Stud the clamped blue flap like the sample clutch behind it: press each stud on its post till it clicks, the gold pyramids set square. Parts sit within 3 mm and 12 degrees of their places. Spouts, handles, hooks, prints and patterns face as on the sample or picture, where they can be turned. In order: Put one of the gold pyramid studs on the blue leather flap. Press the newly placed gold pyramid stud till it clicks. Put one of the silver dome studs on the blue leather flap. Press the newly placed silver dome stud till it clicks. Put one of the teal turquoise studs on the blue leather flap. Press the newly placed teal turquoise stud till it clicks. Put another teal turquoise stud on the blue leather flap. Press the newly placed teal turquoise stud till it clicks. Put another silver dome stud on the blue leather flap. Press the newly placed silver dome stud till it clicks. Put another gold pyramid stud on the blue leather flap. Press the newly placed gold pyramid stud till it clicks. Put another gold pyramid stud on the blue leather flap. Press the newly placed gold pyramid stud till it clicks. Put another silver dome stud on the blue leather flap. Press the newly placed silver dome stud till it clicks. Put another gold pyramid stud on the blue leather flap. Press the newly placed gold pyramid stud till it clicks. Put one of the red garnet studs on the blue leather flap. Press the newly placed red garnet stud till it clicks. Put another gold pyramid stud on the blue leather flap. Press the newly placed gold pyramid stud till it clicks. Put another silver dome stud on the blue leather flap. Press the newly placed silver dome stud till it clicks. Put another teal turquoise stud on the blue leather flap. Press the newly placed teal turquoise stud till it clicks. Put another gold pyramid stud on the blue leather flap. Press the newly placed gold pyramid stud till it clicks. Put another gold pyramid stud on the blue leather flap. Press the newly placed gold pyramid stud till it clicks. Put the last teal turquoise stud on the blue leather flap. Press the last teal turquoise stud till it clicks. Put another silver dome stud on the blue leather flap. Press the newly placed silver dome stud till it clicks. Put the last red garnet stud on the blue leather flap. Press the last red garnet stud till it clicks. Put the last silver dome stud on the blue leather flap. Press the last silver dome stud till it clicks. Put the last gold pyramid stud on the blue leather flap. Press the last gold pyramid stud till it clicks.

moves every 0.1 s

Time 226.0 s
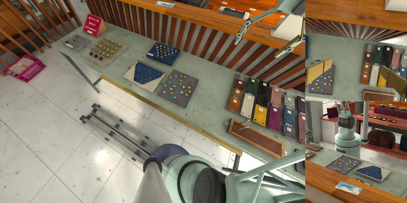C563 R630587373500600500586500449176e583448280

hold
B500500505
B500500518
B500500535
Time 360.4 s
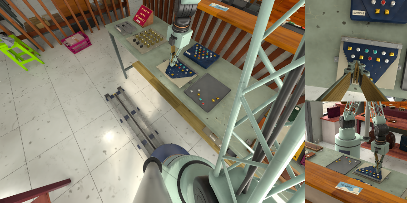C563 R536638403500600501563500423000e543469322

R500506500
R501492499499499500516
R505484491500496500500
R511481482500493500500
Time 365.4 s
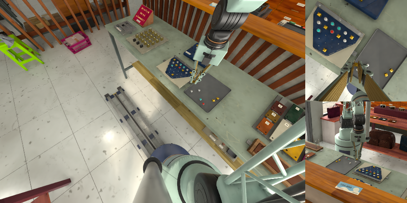C563 R564629360501600498591498458013e559449290

R471501548502514501500
R471501547502514501500
R471502547502514502500
R471503547502514502500
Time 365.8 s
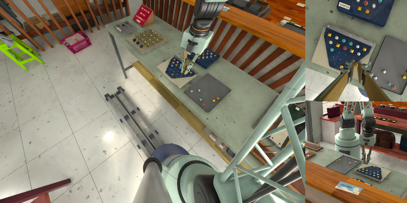C563 R552630380501600498579498439013e552455302

R473506543502514501500
R477507537503514501500
R483509529503512501500
R488511520502510501500
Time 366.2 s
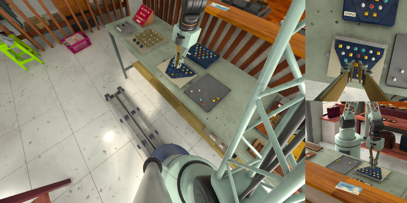C563 R543632394501600498567498426013e547463313

R494512511502506501500
R498511503
R500506500
hold
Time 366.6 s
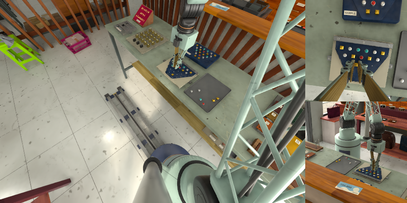C563 R541636396500600500563500423013e546465316

hold
hold
R500503500
R500505499
R500506499
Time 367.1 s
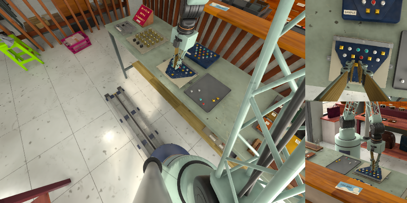C563 R541637396500600500563500423013e546465317

R500505500
R500505501
R500505500
hold
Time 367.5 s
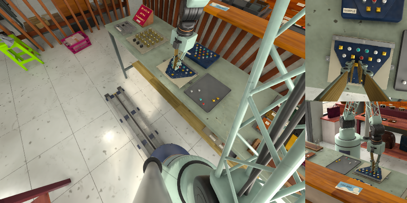C563 R541639396500600500563500423013e546466318

R500502500
hold
R500502500
R500502500500500500510
R500502500500500500506
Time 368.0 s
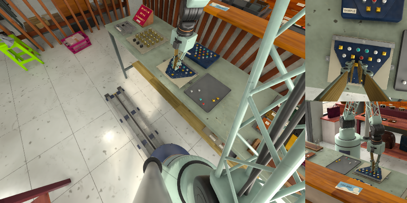C563 R541639396500600500563500423013e546466318

hold
hold
R500499499
R500494500
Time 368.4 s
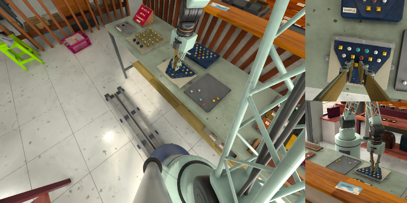C563 R541639396500600500563500423019e546466318

R500488500
R500490500
R500496500
hold
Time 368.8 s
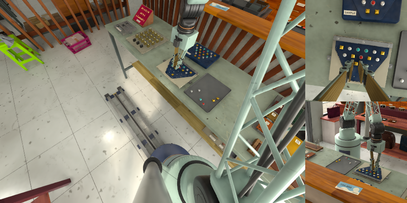C563 R541636396500600500563500423019e546465316

R500500500500500500481
R500500500
hold
hold
hold
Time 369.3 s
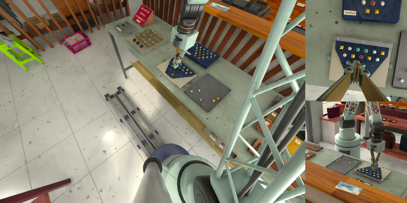C563 R541636396500600500563500423000e546465316

hold
R500502500
R500506500
R500509500
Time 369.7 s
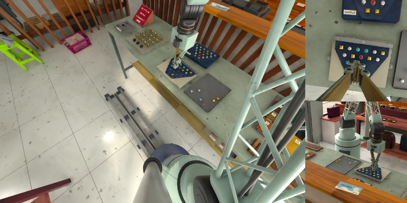C563 R541637396500600500563500423000e546465317

R500511500
R500515500
R500519500
R500521500
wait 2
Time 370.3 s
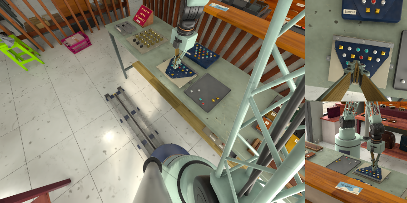C563 R541638397500600501563500423000e546466318

R500506500
R501491499499501500516
R506484492500504500500
R513482484500507500500
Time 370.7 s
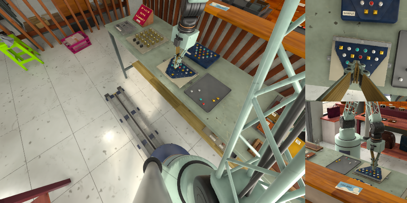C563 R542634395500600500561500421000e547463314

R522487474500510500500
R528491466500511500500
R532494461500512500500
R533498460499512500500
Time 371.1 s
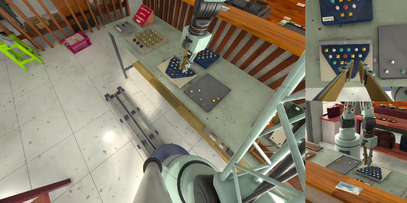C563 R554630381500600501548501412022e553456303

R534500459498512500500
R534500458498512499500
R534499459498512499500
R533500459498512499500
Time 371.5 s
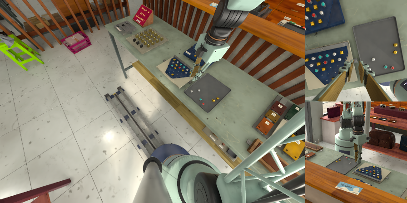C563 R569630363499600501531502405022e561450293

R534500459498512498500
R534500459498512498500
R534500459498512499500
R534503459498512499500
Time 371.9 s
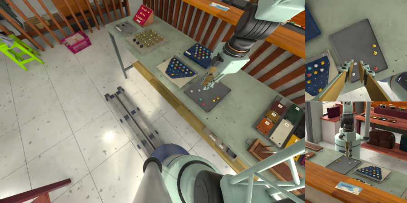C563 R584630345499600501513501401022e569446283

R531505463498512498500
R526507468498512498500
R520510475498510498500
R515512483498508498500
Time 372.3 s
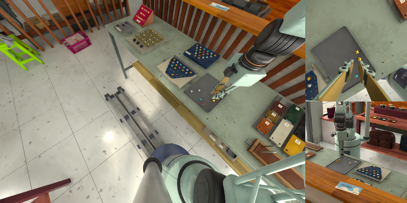C563 R596633331499600501495501400022e575445278

R508511492498505498500
R503509497
R500505499
R500502500
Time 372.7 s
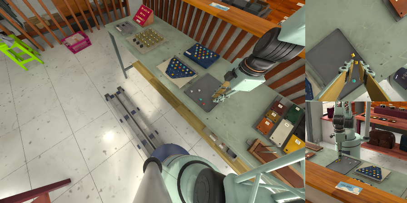C563 R598637329500600500491500400022e578447280

hold
hold
R500506501
R499511501
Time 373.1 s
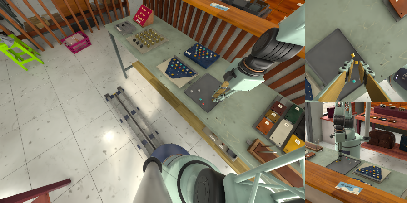C563 R598637329500600500491500400022e578447282

R500512500
R500508499
R500505500
R500503501
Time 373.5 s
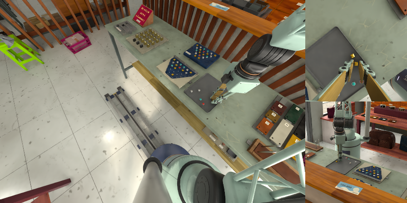C563 R598642329500600500491500400022e579449285

hold
hold
R500500500500500500478
hold
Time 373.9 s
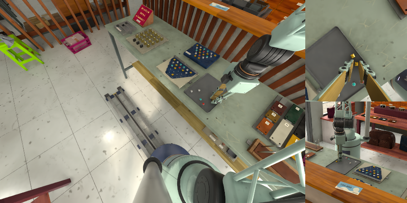C563 R598642329500600500491500400022e579449286

hold
hold
hold
hold
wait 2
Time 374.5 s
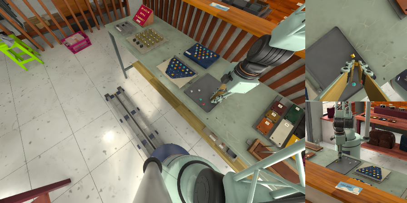C563 R598642329500600500491500400013e579450286

R500490500
R499481501
R493476507500496500500
R486479517500492500500
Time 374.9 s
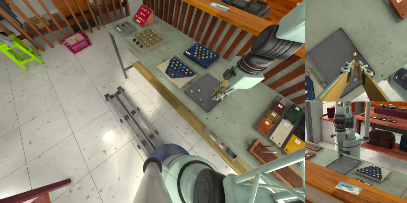C563 R595634332501600500495500400013e576446280

R477482527499489501500
R471488536500487501500
R466494541500486501500
R464498542501486502500
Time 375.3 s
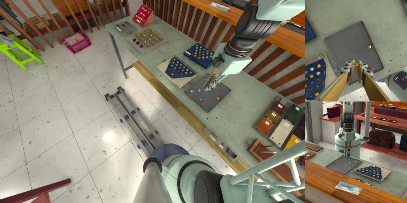C563 R583629347502600498515498401013e568446283

R464501543502486502500
R464501543502486502500
R464501543501486502500
R464501543501486503500
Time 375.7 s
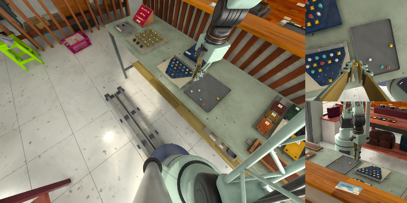C563 R567629365502600498535497406013e560451293

R464502543502486503500
R464503543502486502500
R467506540502487502500
R472508534502487502500
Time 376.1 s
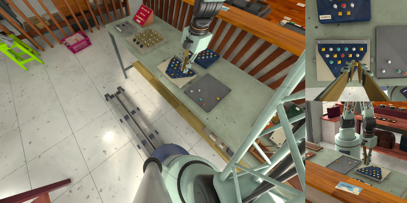C563 R552631383502600498554498416013e552457305

R479509526502488502500
R485511518502490501500
R492512509502494501500
R498511502
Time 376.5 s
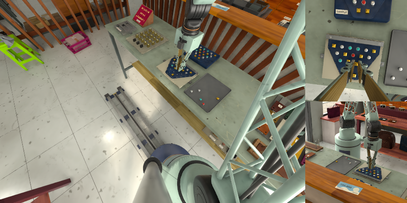C563 R546635389501600500564499423013e549461312

R501506500501500501500
hold
hold
hold
R499503500
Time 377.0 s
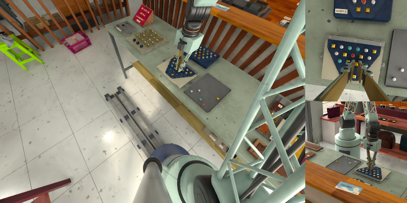C563 R546636389500600500563500423013e549462312

R499505500
R500506501
R500505500
R500506500
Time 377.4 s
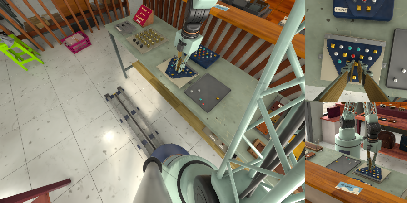C563 R546638389500600500563500423013e549463314

R500505500
R500503500
hold
hold
R500502500500500500510
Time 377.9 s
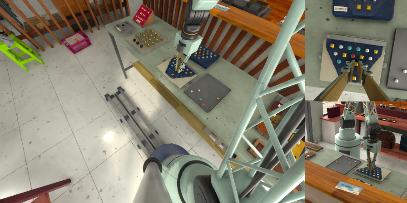C563 R546639389500600500563500423013e549463315

R500502500500500500506
hold
R500501500
R500496500
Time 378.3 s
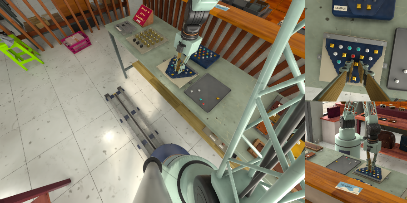C563 R546640389500600500563500423019e549464315

R500490500
R500489500
R501494501
R502499502
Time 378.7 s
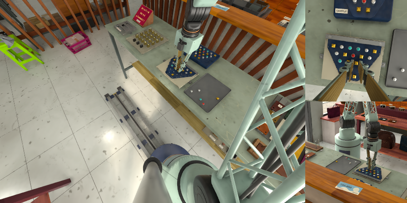C563 R546636389500600500563500423019e549462313

hold
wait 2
R500500500500500500481
hold
hold
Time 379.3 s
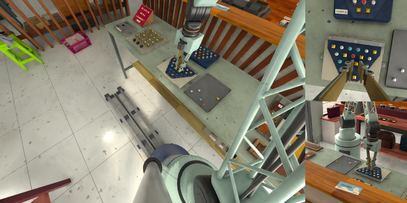C563 R547636390500600500563500423019e549462313

hold
hold
hold
R500502500
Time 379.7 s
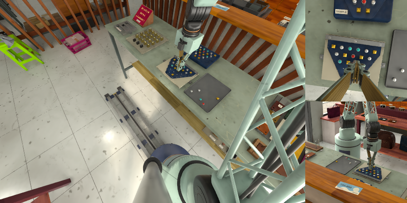C563 R547636390500600500563500423000e549462313

R500505500
R500509500
R500511500
R500515500
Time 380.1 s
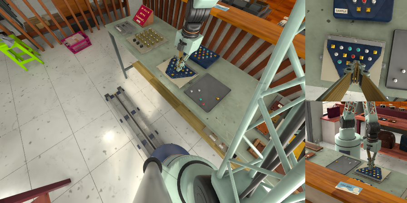C563 R547638390500600500563500423000e549463314

R500519500
R499520500
R499521500
hold
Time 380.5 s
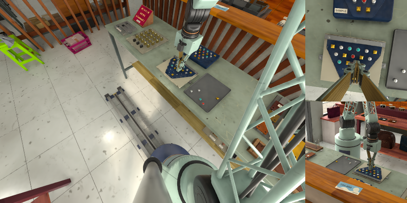C563 R547638390501600501563500423000e549463315

hold
R500505500
R500491498499500500516
R504484491500496500500
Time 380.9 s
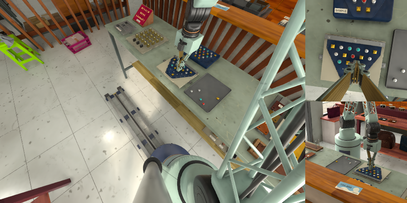C563 R547636389500600500563499423000e549462313

R510482481500492500500
R517487468500490500500
R520491459500489500500
R523494454500488500500
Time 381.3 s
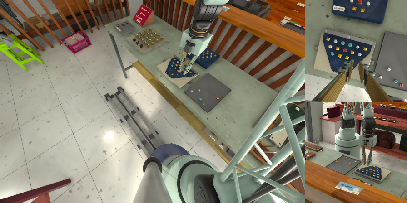C563 R553631377500600501574501433022e553455301

R524498452499488500500
R525500451498488500500
R525500450498487499500
R525500451498487499500
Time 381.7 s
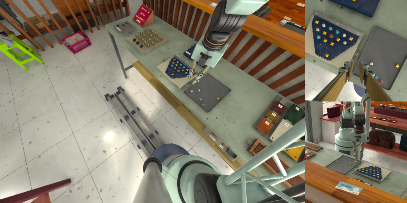C563 R564630356499600502585502448022e559448288

R524502451498488499500
R523505456498488499500
R519507462498488499500
R515510471497489498500
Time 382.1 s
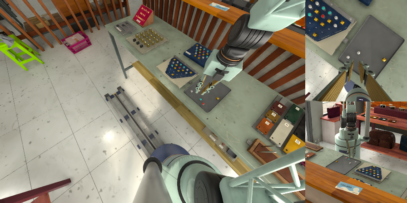C563 R573632338499600502593502463022e564444279

R511511479498491498500
R506511490498495499500
R502509496
R499506501
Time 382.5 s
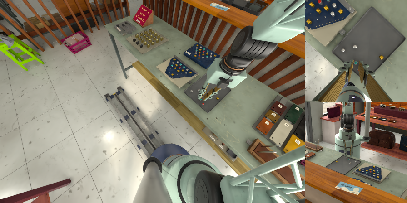C563 R577636331499600501596501473022e567445280

hold
R500500500
hold
R500501500
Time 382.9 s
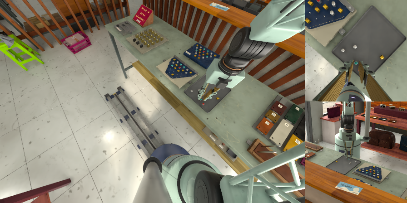C563 R577637331500600500596500473022e566446282

R500506500
R500511500
R500511500
R500508500
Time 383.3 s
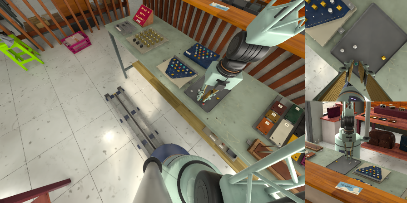C563 R577641331500600500596500473022e567448285

R500505499
R500504500
hold
hold
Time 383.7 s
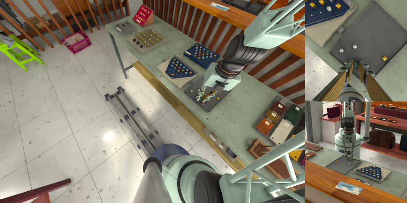C563 R577642331500600500596500473022e568448287

hold
R500500500500500500478
hold
hold
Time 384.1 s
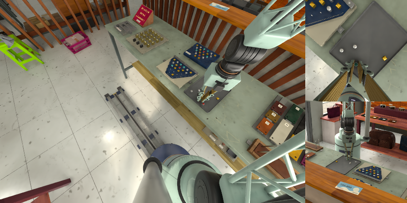C563 R577642331500600500596500473015e568448287

hold
hold
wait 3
R500490500
R500481501500501500500
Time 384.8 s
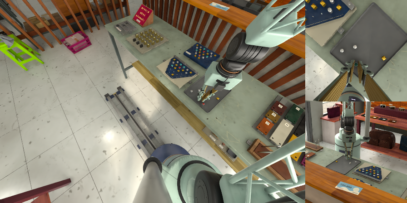C563 R577641330500600500596500473014e567448285

R496476507500504500500
R492479518500507500500
R487483528499510500500
R484488537500512500500
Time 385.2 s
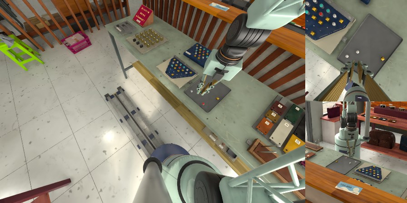C563 R573631340501600499592499461014e563445280

R481494542500512501500
R479497544501512501500
R479500545502512501500
R479501544502512501500
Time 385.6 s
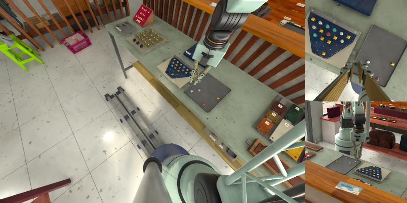C563 R564629358501600498583498445014e558449289

R480502544502513501500
R480503544502513501500
R482505540502512501500
R484508534502512501500
